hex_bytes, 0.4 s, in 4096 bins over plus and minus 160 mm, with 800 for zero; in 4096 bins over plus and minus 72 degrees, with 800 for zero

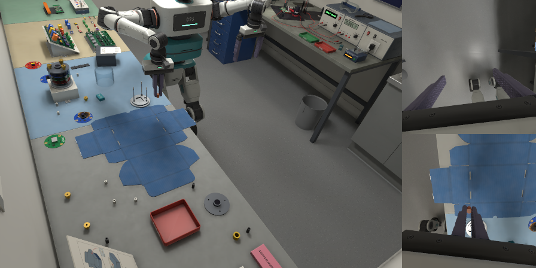R -110 801 1118, 0 100 0, -94 0 -35, 12. L 321 713 1393, 0 100 0, -86 0 -51, 128. Base. Camera 948, 8 68 73, 99 -11 0

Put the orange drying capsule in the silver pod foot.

800800800800800800FFF8008008008008008000003A67FF801
